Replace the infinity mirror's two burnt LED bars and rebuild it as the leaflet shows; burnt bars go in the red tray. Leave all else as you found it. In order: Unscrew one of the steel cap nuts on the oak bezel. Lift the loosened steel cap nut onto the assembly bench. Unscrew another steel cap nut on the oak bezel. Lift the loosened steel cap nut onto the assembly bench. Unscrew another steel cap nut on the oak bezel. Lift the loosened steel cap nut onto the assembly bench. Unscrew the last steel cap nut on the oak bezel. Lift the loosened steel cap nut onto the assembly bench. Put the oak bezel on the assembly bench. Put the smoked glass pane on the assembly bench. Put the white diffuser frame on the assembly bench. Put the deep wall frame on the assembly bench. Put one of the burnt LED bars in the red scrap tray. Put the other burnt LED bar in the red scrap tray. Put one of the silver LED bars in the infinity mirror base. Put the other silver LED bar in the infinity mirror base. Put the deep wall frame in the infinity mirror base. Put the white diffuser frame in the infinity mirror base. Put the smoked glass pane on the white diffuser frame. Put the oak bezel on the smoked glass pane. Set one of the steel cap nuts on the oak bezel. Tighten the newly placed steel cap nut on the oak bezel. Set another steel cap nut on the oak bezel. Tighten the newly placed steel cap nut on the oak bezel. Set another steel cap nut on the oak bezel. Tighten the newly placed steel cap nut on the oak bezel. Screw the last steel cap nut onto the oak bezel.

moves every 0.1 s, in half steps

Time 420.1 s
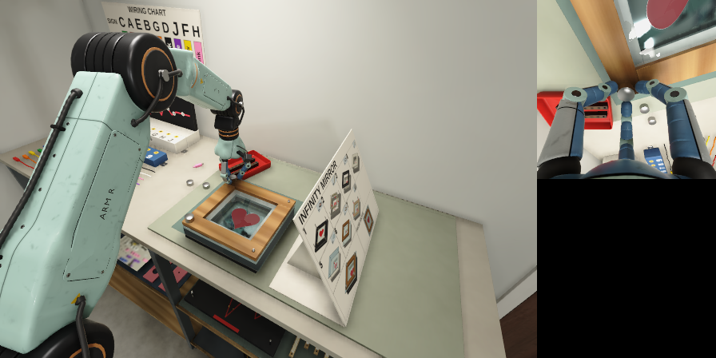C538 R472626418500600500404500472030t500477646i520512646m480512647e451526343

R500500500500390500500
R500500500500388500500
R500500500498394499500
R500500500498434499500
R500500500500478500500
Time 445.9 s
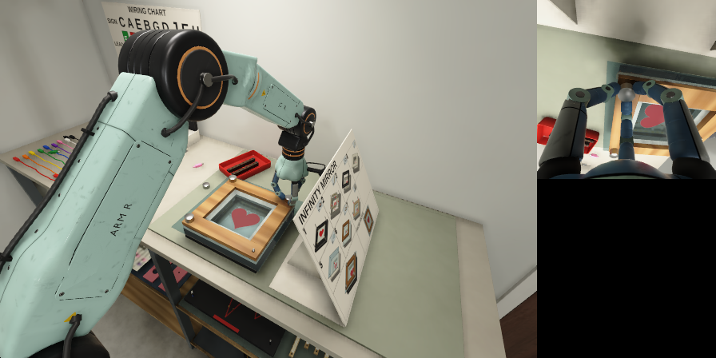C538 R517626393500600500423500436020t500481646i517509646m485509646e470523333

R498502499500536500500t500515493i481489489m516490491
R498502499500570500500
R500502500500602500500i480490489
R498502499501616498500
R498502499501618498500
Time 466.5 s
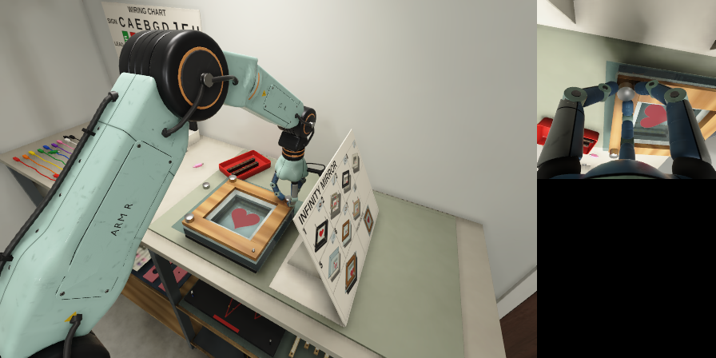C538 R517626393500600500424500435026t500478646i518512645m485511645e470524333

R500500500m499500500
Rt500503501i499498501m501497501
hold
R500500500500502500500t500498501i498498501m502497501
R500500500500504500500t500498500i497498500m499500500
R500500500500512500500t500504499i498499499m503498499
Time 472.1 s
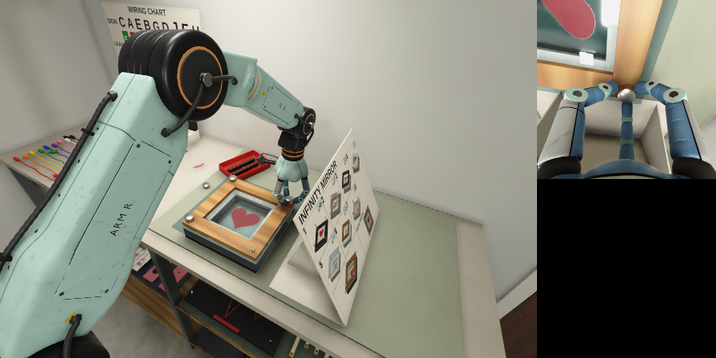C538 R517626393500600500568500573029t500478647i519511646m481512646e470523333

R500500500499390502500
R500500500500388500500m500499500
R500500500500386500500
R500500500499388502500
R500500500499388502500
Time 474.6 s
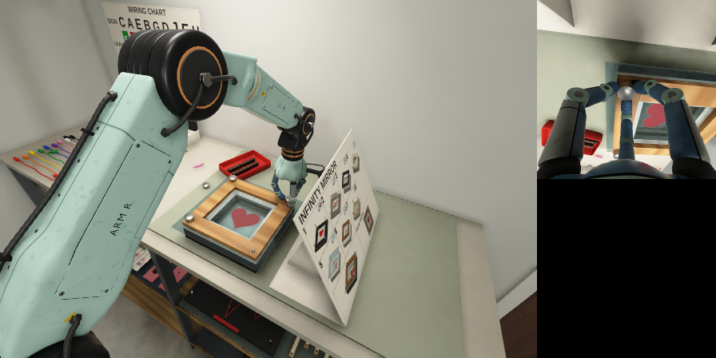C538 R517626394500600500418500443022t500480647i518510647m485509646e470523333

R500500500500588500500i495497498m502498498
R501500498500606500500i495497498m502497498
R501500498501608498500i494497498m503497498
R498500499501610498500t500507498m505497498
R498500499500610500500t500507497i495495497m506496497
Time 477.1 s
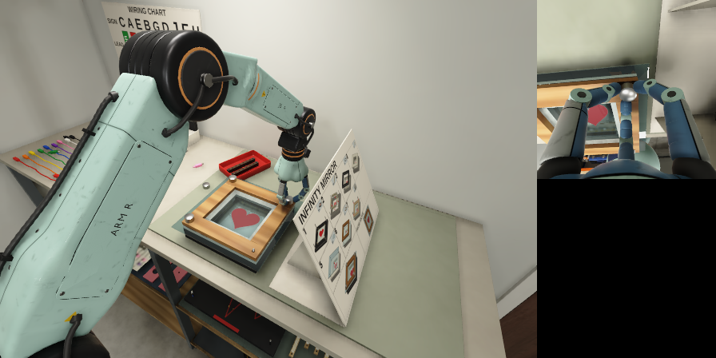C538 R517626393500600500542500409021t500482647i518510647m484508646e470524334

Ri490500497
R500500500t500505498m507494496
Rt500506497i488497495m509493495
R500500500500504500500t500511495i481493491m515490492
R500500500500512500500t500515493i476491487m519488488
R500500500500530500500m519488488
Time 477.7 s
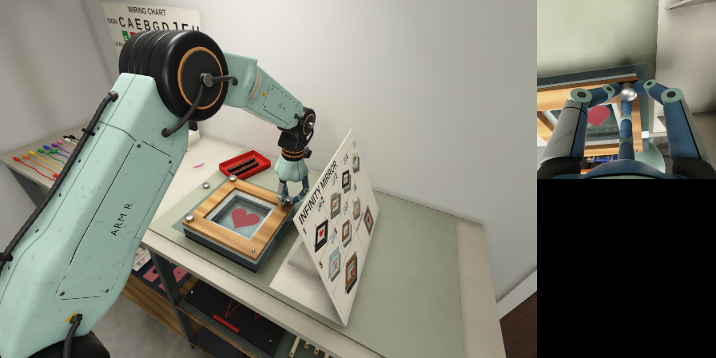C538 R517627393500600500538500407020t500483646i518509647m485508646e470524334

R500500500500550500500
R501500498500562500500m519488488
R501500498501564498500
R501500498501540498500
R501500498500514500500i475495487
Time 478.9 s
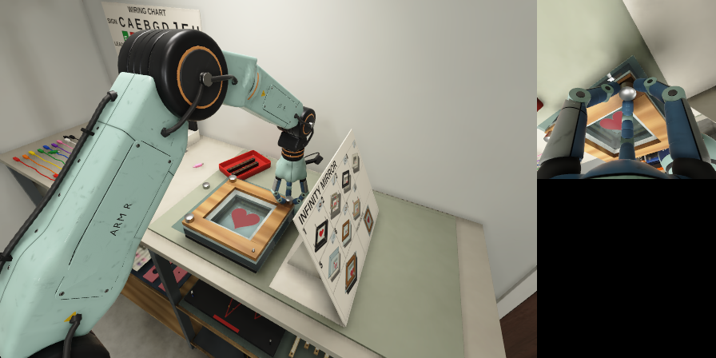C538 R517626393500600500492500400025t500480647i522508647m484511646e470523333

Rt500493500i504505500m494502500
Ri501504500
Rt500497500i499503500
R500494500t500500499i498501500
R500476500t500501500
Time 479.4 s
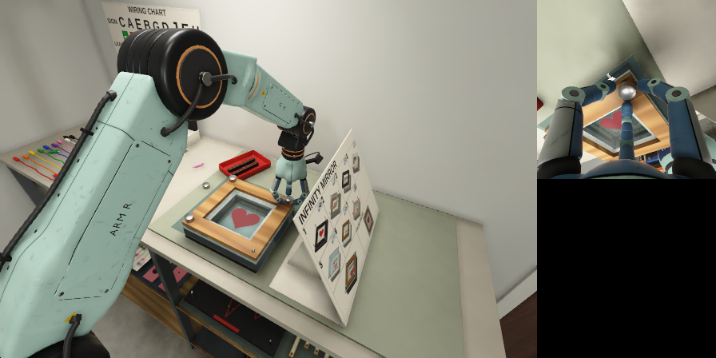C538 R517625393500600500492500400035t500475646i523513647m479513646e470523333

R492458506500488500500
R472452517500460500500
R448460528500432500500
R425476541499414502500
R414492545498406501500
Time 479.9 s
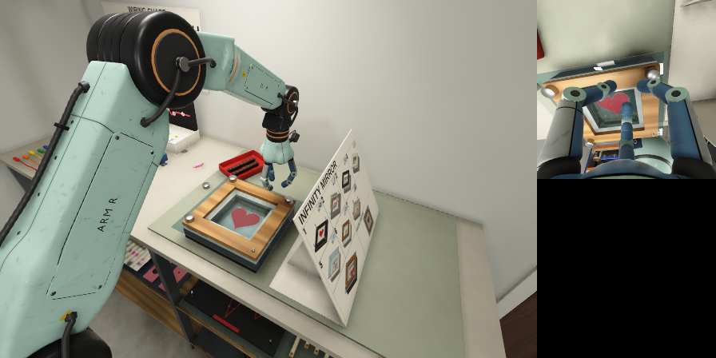C538 R504616400500600500545500411034t500475647i522513647m479513646e464519332

R413498547500400500500
R418498545499398502500
R419498543499394502500
R421502541499394502500
R423502542499396502500
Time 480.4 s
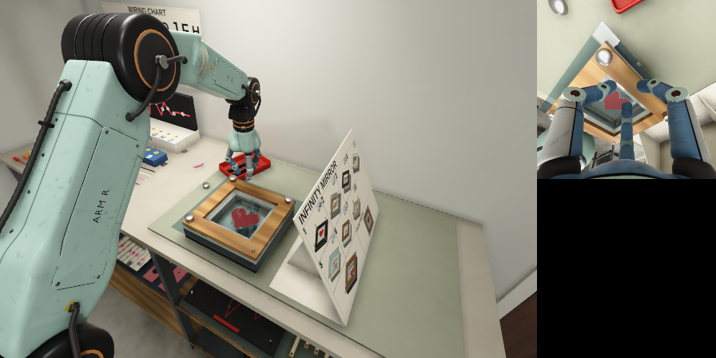C538 R482616412500600500599500488034t500475647i522513647m479513646e454520337

R424504540499396502500
R426506539499396502500
R426510539499396502500
R427516537499394502500
R432522534499396502500
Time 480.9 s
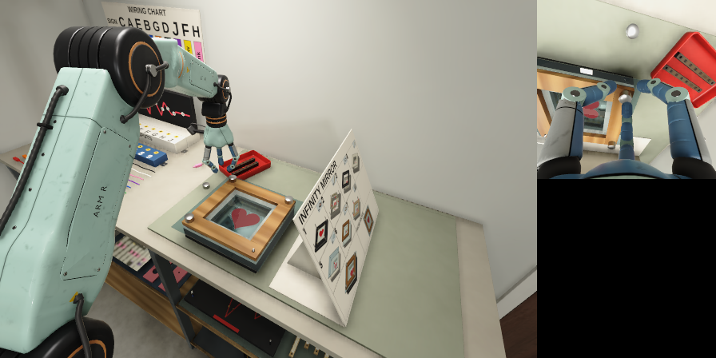C538 R461618422500600500565500576034t500475647i522513647m479513646e447524343

R432530534499394502500
R435544531499398502500
R442558529499404502500
R454564520500416500500
R472558510502440501500
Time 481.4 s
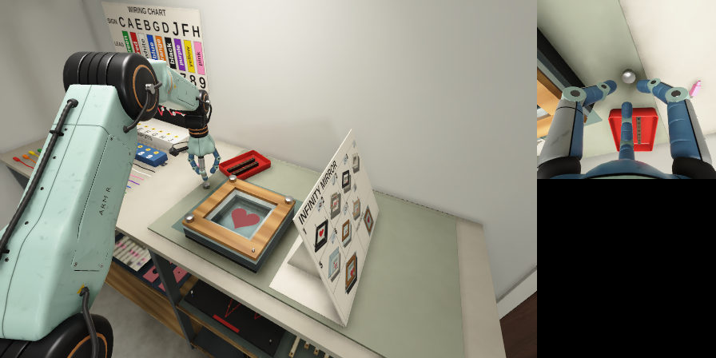C538 R446632429501600499483501599034t500475647i522513647m479513646e440534351

R488540505501468502500
R496520501499486502500
R500506500500496500500
hold
hold
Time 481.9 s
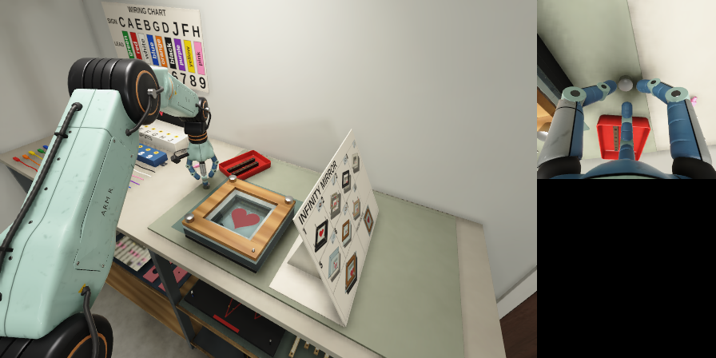C538 R445636430500600500473500596034t500475647i522513647m479513646e440536352

R500512500t500502499i498499499m500499500
R500528500t500507498i492496497m506495498
R500534500t500503499i496498499m502498499
R500532500t500507498i491495497m508495497
R501520498t500497501i503501501m498501501
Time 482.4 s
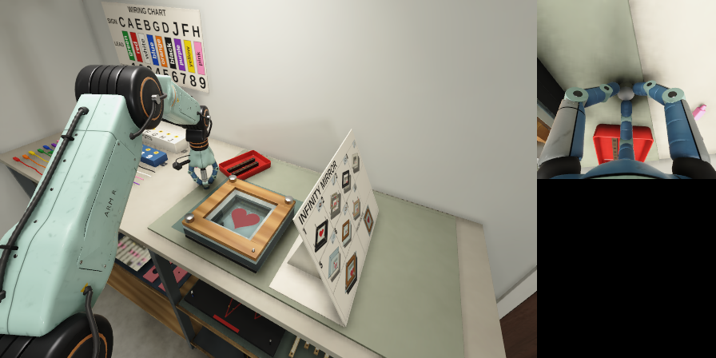C538 R445643430500600500474500596022t500480645i516509645m483510645e440539354

Ri504502502m497502502
Ri505503502
Ri502501501
Rt500504500i496498500m504498500
hold
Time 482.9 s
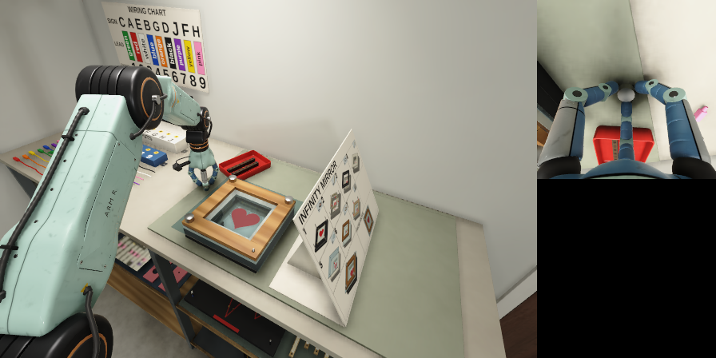C538 R446643430500600500474500596026t500479646i518511647m482511647e440539354

Rt500504500i495498500m504497500
Rt500499500i496498500m500499500
Rt500503499i496498498m504498498
Rt500507497i492495495m510495495
Rt500512495i488493493m515492493
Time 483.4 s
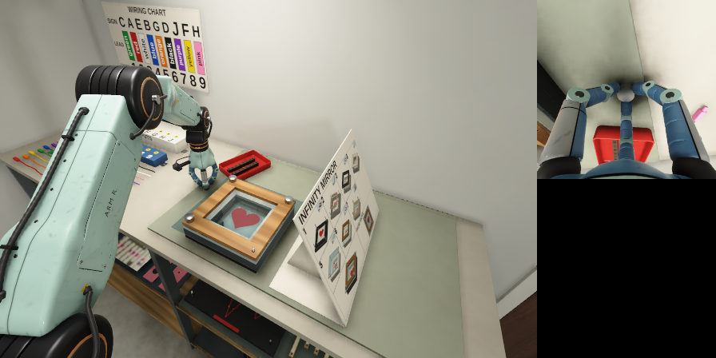C538 R446643430500600500474500596021t500481646i516509646m484509646e440539354

Ri488493493m514492493
R500496500
R500480500
R502462499500498500500m512492493
R509442482500484500500
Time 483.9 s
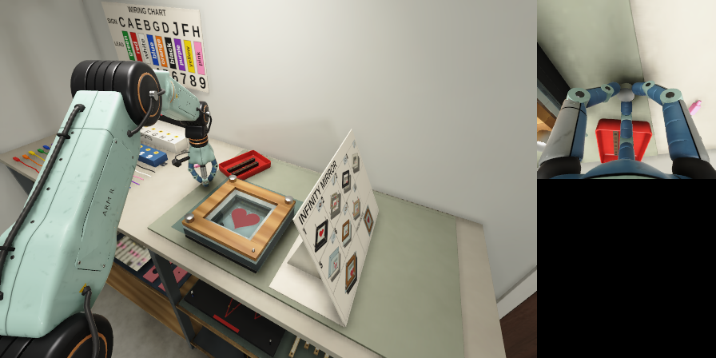C538 R446638429500600500471500596020t500481646i515509646m484509646e440537353

R517432463500468500500
R527434443500458500500
R536442427500454500500
R541452418498450499500
R546460414498446501500
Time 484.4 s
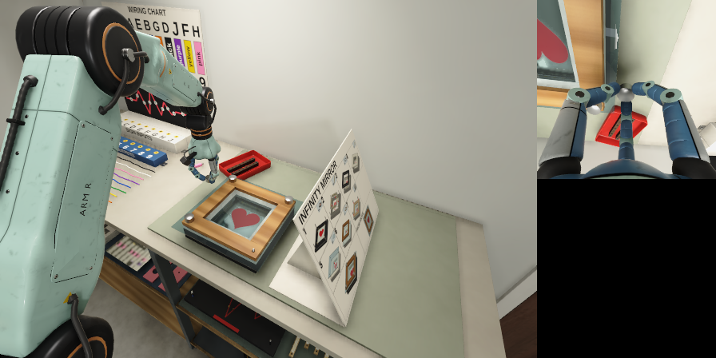C538 R455622411500600501435499576020t500481646i515509646m484509646e442519338

R548470414498442501500
R549476412498438499500
R549484410496436499500
R552488409496436499500
R552494409498436499500
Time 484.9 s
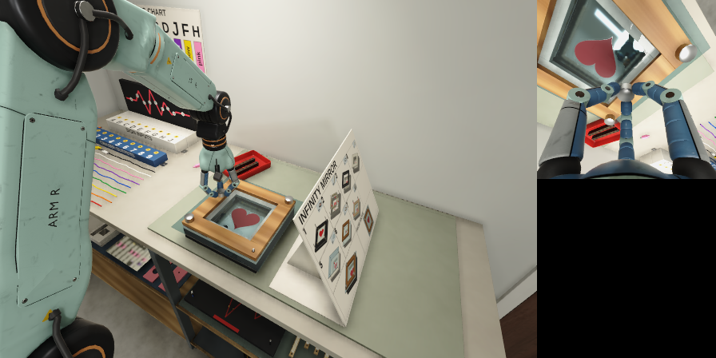C538 R469617387500600501404500527020t500481646i515509646m484509646e445506321

R549496410498436499500
R550496408498436499500i489493494
R549494410498440499500
R552492409498444499500
R553492413498450499500
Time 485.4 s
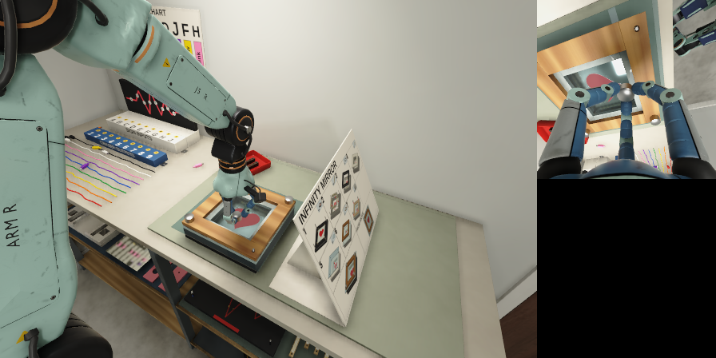C538 R482616362500600501404500471020t500481646i515508646m484509646e445499307

R552494415498456499500
R550500423498462499500
R537514446496472499500
R521526471498480499500
R510520488498488499500
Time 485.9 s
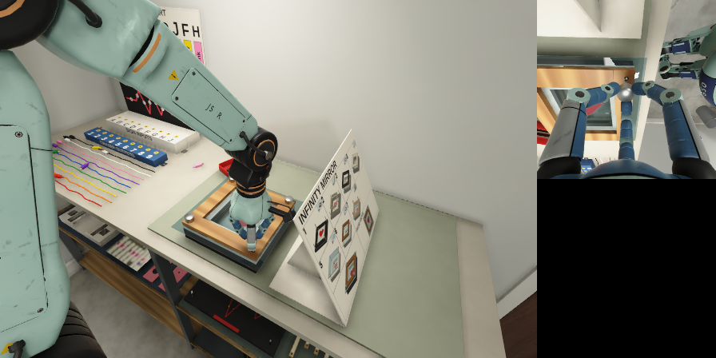C538 R492619348500600501416500446020t500481646i515508646m484509646e447498302

hold
hold
hold
R499512502
R499526502
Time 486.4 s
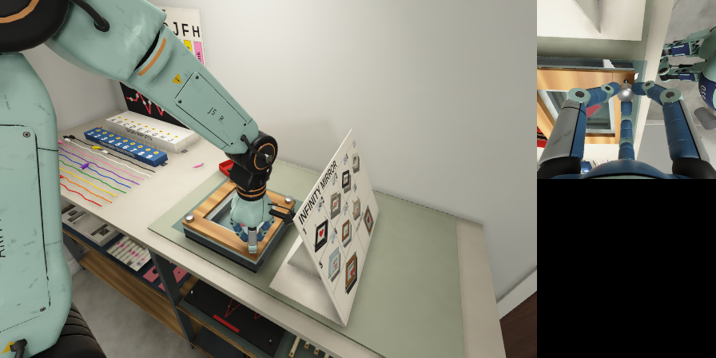C538 R492621347500600500416500445020t500481646i515508646m484509646e448498303

R502528501
R500522500
R500518500
R500514500t500511495i489493495m511492494
hold
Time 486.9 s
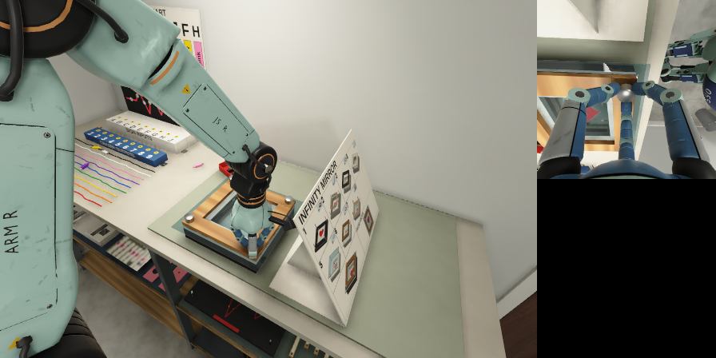C538 R492625348500600500416500445020t500481646i515508646m484509646e450500306

hold
hold
hold
R501506498500516500500t500514493i486491492m516489491
R501506498500536500500i485491492m517489491
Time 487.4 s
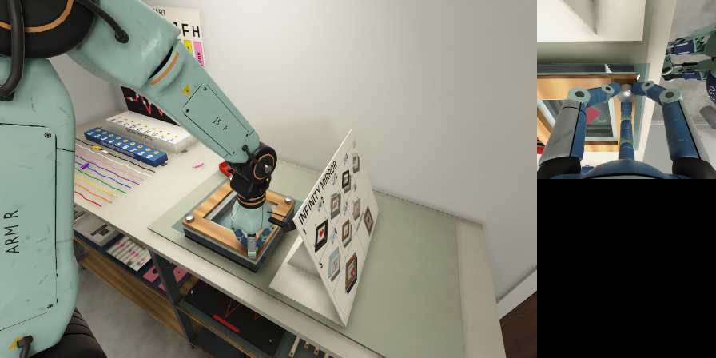C538 R492626348500600500412501452020t500482646i515508646m484509646e450500306

R501506498500570500500t500515493m517488490
R501506498500602500500t500514493
R501506498500618500500
R501506498500622500500
R500506500500622500500
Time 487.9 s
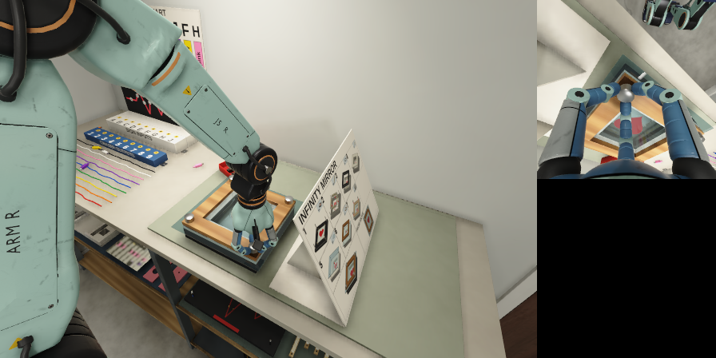C538 R493626348501600501411500546020t500482645i515508646m484508646e450500306

R500504500500620500500
R498502499500618500500
R498502501500618500500
R498502501500620500500i485490491m518490490
R499502502500620500500
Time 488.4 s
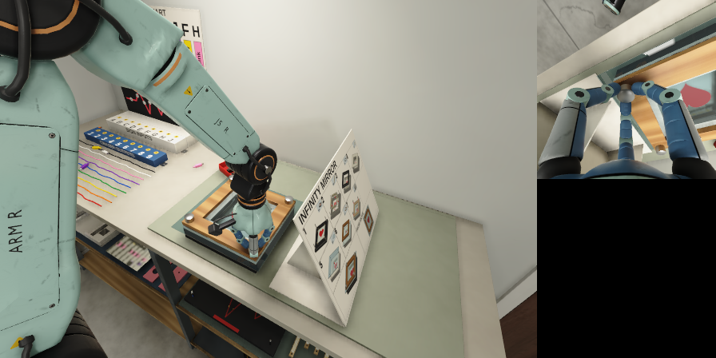C538 R493626348501600500503500600020t500482645i515508646m484508646e451500307

R498500501502618501500
R498500499502618501500
R498500499500618500500
R498500501500622500500
R498500501501620498500
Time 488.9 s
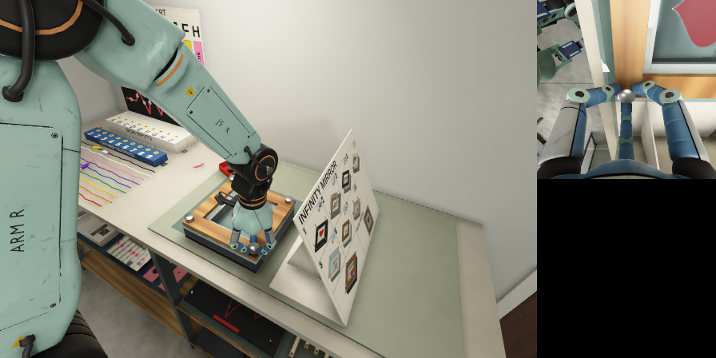C538 R493627348500600500591500541020t500482645i515508646m484509646e451500307

R498500501502620499500
R498500501502620499500
R498498501500620500500
R498498501500620500500i483489490
R498500501501618498500
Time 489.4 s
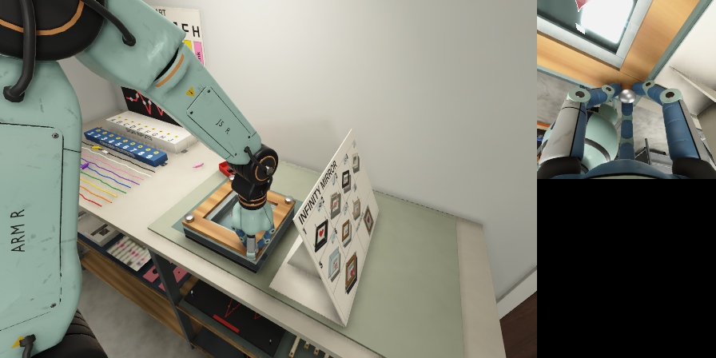C538 R492627348500600500577500436019t500483645i516509646m485510646e451500307

R498498499501620498500
R498498499501618498500
R498500499501618498500t500513494i481490489m515488491
R498498499501620498500
R498498499501620498500
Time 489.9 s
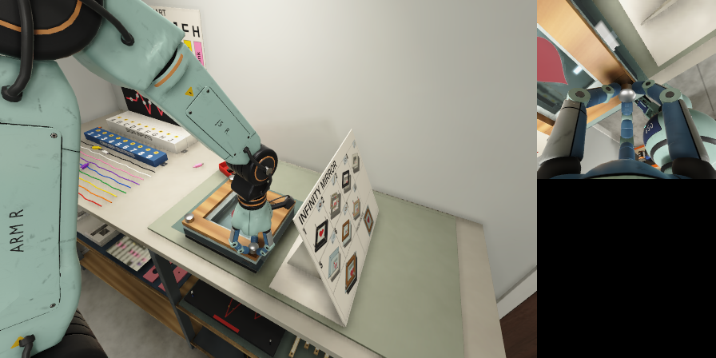C538 R492627348500600500476500403020t500482645i517508647m485509645e451500307

R498500499501612498500
R498498499500568500500
R498498499500526500500
Ri480491488
hold
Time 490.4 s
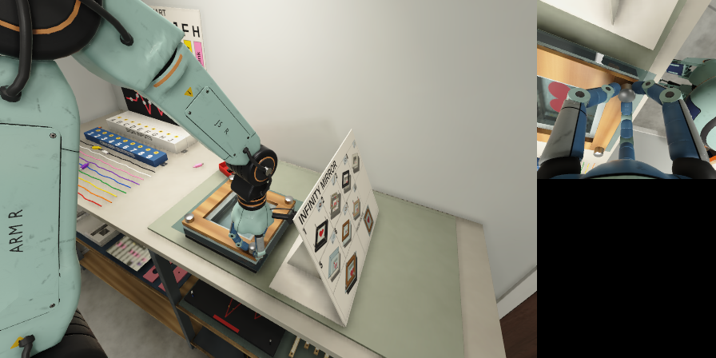C538 R493627348500600501438501421020t500482646i517508646m485509645e451500307

Rt500510495i485493492m511492494
R498500499500496500500t500504499i495497498m504497499
R498498499500486500500t500499500i501500500m499501500
R498498499498450501500t500497500i503501500m498502500
R499500502498410501500
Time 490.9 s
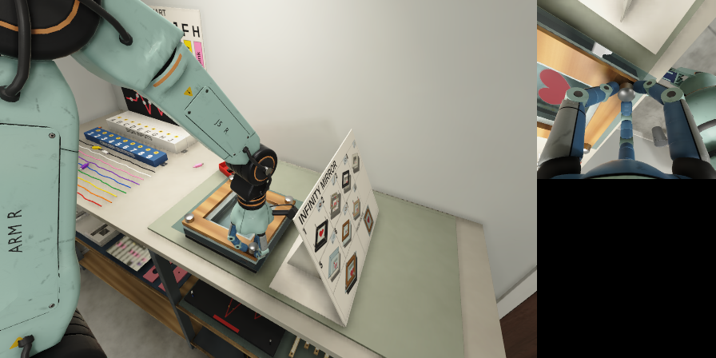C538 R492627348500600500461500408025t500479646i519509647m484510646e451500307

R499500502500390500500m499501500
R500500500500388500500t500501500
R500498500499390502500
R500498500499388502500
R502500501500386500500
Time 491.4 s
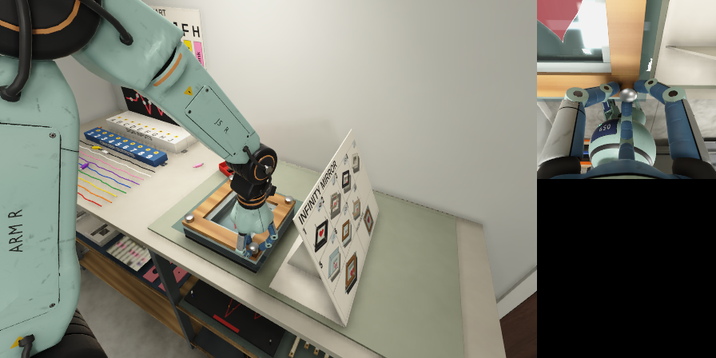C538 R492626348500600500561500421026t500480646i520510647m483510646e451500307

R500500500500388500500i499500500
R500500500499388502500
R500500500499386502500
R502500501499388502500
R500498500499390502500m501500499
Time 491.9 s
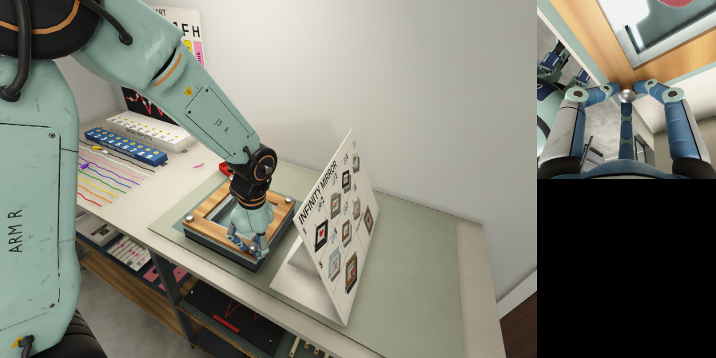C538 R492626348500600500599500514026t500480646i519510647m482510646e451500307

R500500500499388502500
R500500500500388500500
R499500502500386500500
R499500502499388502500
R500500500499390502500m502500500
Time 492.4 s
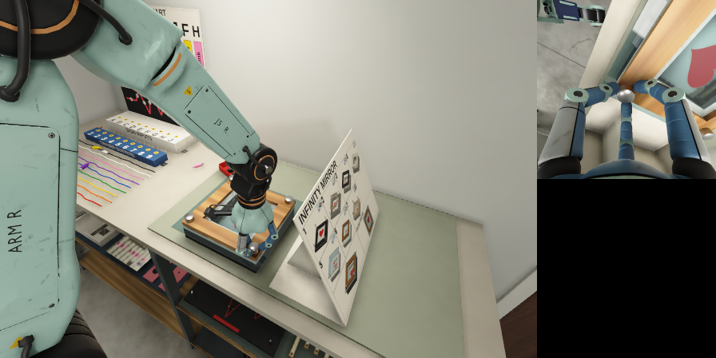C538 R492626348500600500537500593026t500480646i519510647m481511646e451500307

R500500500500390500500m503500499
R500498500500388500500m503499499
R500500500499388502500
R500500500499388502500
R500500500500388500500
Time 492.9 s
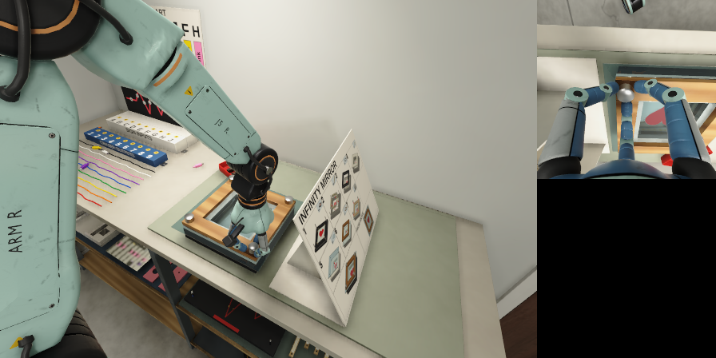C538 R492626348500600500437500578026t500479646i519510647m483510645e451500307

R500498500500386500500t500501499
R498500499500388500500
R500500500500388500500
R500500500500390500500
R500500500500390500500
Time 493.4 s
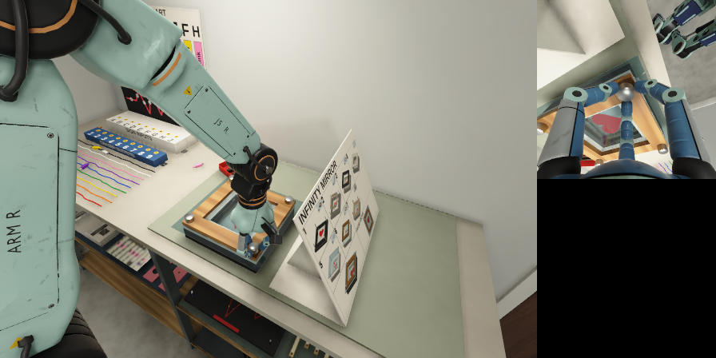C538 R492626348500600501401500483025t500479646i519510647m484510645e451500307

R498500499500396500500
R500500500500436500500m500500501
R500500500500476500500m499500501
hold
R500500500500500500500t500502500
hold
Rt500498501i495498500m503498501
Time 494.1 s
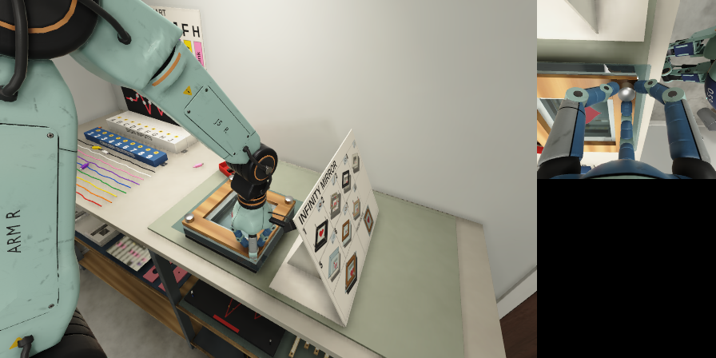C538 R492626348500600501415500447025t500480646i519510647m483510646e451500307

Rt500497501
R498500499500502500500i497499500
R500500500500504500500t500503499i495498497m504498498
R499500502500514500500t500510496i488494493m511494493
R499500502500550500500t500515494i481490489m517490489
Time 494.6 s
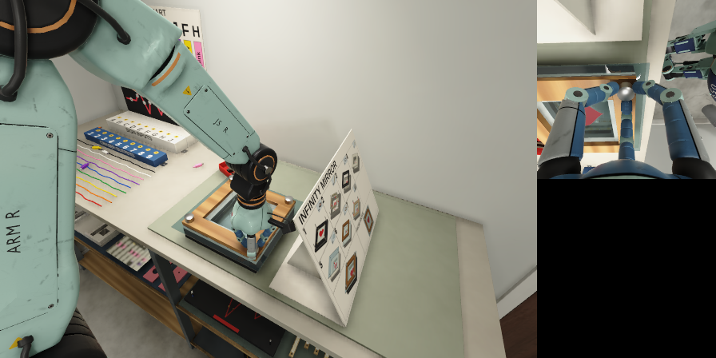C538 R492626348500600500411500455021t500480646i517508646m486509646e450500307

R500500500500590500500t500510496i485493493m512493493
R500498500500608500500i485493492m512492493
R500498500500610500500t500511495i483492491m513491492
R500498500500612500500t500513494i482491490m516490491
R500498500500612500500t500514494i481491489m517490490
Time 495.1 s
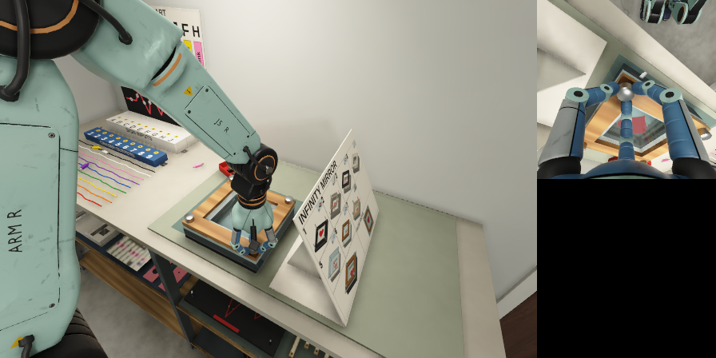C538 R492626348500600501415500552020t500480646i516508646m486508646e451500307

R501498498500612500500
R499498498500612500500
R498498499498614499500
R498498499498612499500
R496498499501610498500
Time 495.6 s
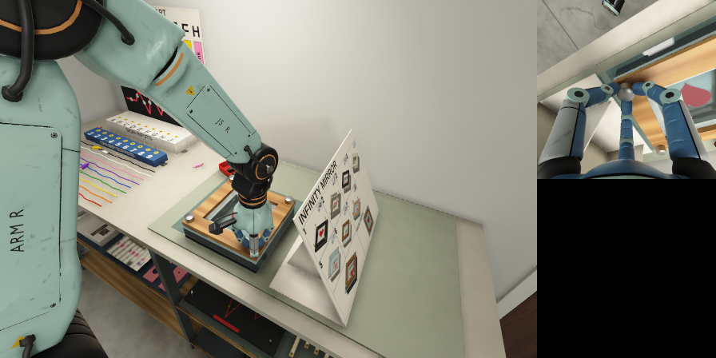C538 R493626348500600500503500600020t500481646i515509646m485509646e451500307

R496498499501612498500
R496498499500612500500
R496498499502614501500
R496498499502612501500
R496498499500610500500t500512494i483488490
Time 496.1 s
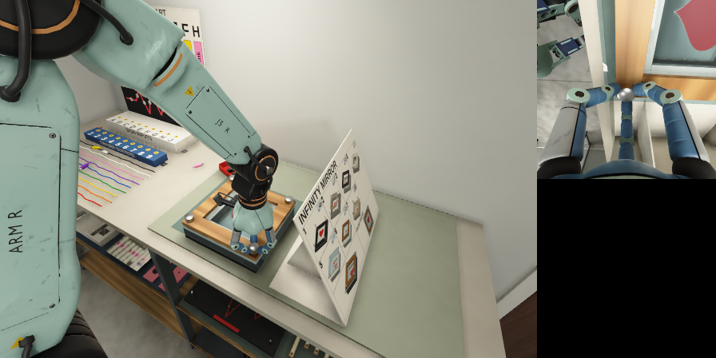C538 R493626348500600500588500547020t500482646i515510646m485510646e451500307

R496498501500612500500
R496498501501612498500
R498498501501610498500
R498498501500612500500i482488489m518488489
R498498501502612501500
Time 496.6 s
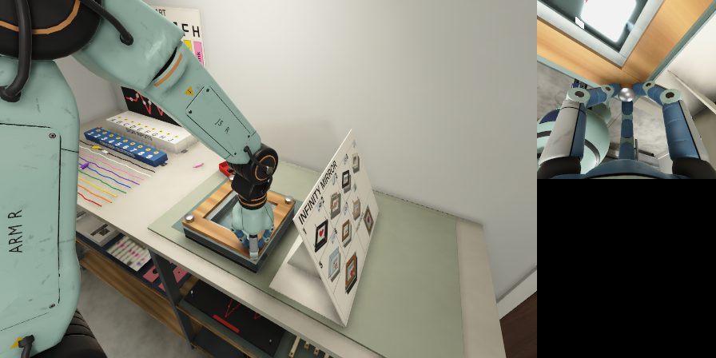C538 R493626348500600500584500446020t500482645i516509646m485510646e451500307

R498498501501610498500
R498498501501612498500
R497498503500612500500
R497498503500612500500
R499498502501612498500
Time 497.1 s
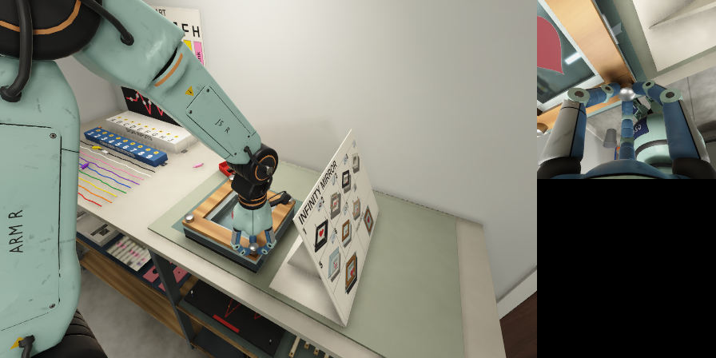C538 R492626348500600500495500400020t500481645i516509646m486510646e451500307

R499498502501612498500i481490489
R499498502501604498500
R499498502500566500500
R499498502500526500500
hold
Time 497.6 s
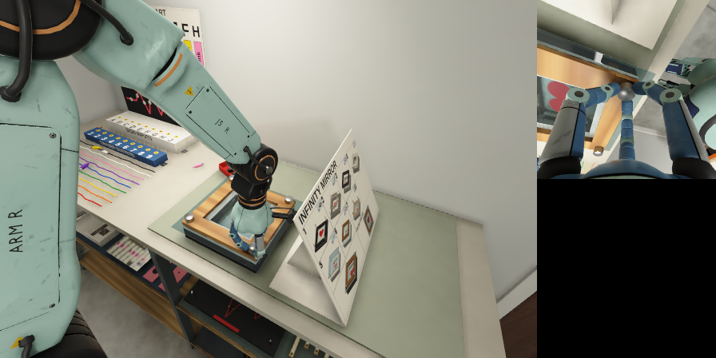C538 R492626348500600500438500421020t500481646i516509646m486509646e451500307

Rt500510496i483492491m514490492
Rt500508497i486493493m511492494
R499498502500496500500t500503499i495498498m504497498
R499498502500486500500t500499500i501500500m499501500
R500500500502448501500t500497500i502501500m498502500
R500500500502410501500
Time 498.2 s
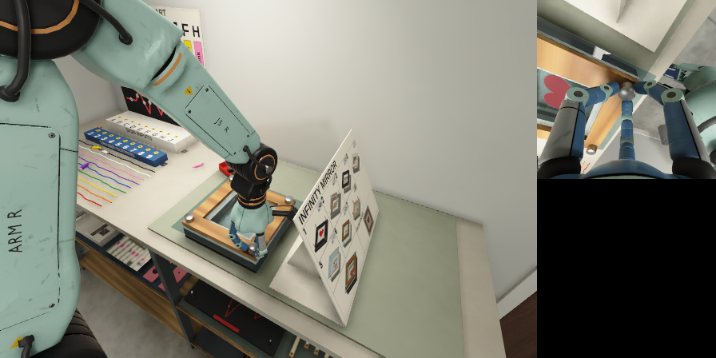C538 R492626348500600500453500412024t500479646i518511647m484510647e451500307

R500500500500392500500
R500500500498390499500t500502500
R500500500499388502500
R500500500499386502500i500499499
R500500500500386500500
